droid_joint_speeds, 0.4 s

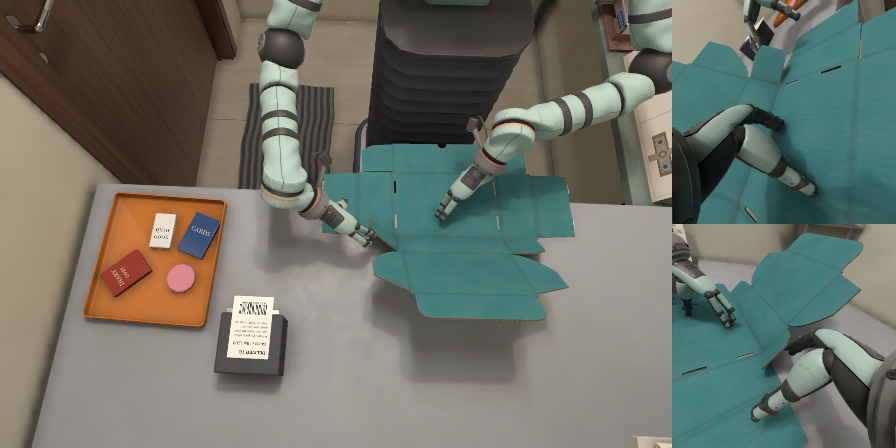R joints 28 27 -11 70 101 -90 3, 478 -187 910, -35 39 -85, 77 64 -3, 81, tips 13 -11 103, 17 87 105, 4 89 105. L joints 39 31 -66 99 41 -64 56, 404 22 865, 0 0 -100, -78 63 0, 81, tips 13 11 103, 18 -89 104, 3 -89 105. Torso joints 369. Base. Camera 797 -204 1779, -33 -3 -94, -6 100 -1

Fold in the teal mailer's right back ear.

[0.10, -0.03, -0.06, 0.07, 0.03, -0.25, -0.57, 0.00, 0.000, 0.000, 0.000, 0.001, 0.002, -0.001, 0.000, 0.000, 0.000, 0.00, 0.00, 0.00, 0.00, 0.00, 0.00, 0.00, 0.00, 0.000, 0.000, 0.000, 0.000, 0.000, 0.000, 0.000, -0.002, -0.002, 0.000, 0.000, 0.000, 0.000]
